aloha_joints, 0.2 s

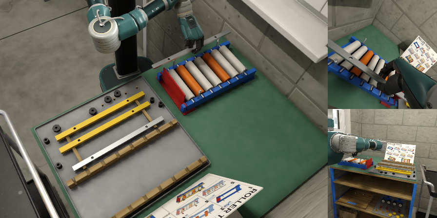R joints 85 11 -84 118 48 -101 92, 436 131 138, 5 1 -100, 99 15 5, 13, tips 15 33 125, 23 61 125, 6 61 126, -10 43 56, -22 42 51. Torso joints 636. Base. Camera 1122 -354 1013, -45 25 -86, 40 91 5
[1.491, 0.189, -1.465, 2.065, 0.841, -1.757, 1.612, 0.13, 0.015, 0.033, 0.125, 0.023, 0.061, 0.125, 0.006, 0.061, 0.126, -0.010, 0.043, 0.056, -0.022, 0.042, 0.051, 0.636, 0.000, 0.000, 0.000]

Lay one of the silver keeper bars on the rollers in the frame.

[1.523, 0.102, -1.538, 2.024, 0.848, -1.739, 1.704, 0.00, 0.016, 0.052, 0.119, 0.022, 0.054, 0.123, 0.006, 0.052, 0.122, -0.010, 0.043, 0.056, -0.021, 0.041, 0.051, 0.639, 0.000, 0.000, 0.000]
